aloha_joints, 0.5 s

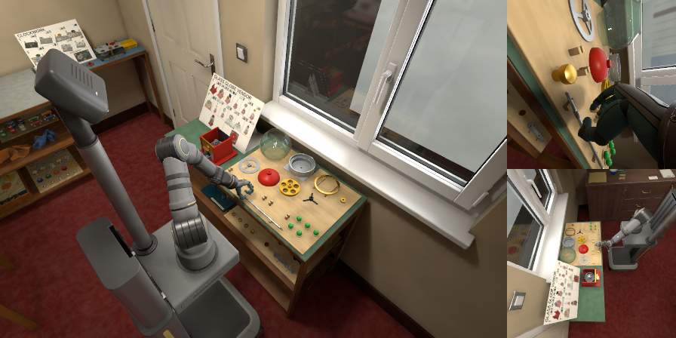R joints -68 44 -30 122 -70 27 103, 419 123 841, 0 -50 -87, 100 0 0, 9, tips 15 24 90, 15 55 92, 5 36 62. Torso joints 587. Base. Camera -125 -486 1920, 47 49 -74, 73 -69 0
[-1.190, 0.768, -0.527, 2.125, -1.226, 0.466, 1.801, 0.11, 0.015, 0.024, 0.090, 0.015, 0.055, 0.092, 0.005, 0.036, 0.062, 0.587, 0.000, 0.000, 0.000]

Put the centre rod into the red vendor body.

[-1.217, 0.874, -0.569, 2.128, -1.313, 0.386, 1.950, 0.10, 0.015, 0.025, 0.090, 0.015, 0.053, 0.092, 0.005, 0.037, 0.062, 0.587, 0.000, 0.000, 0.000]
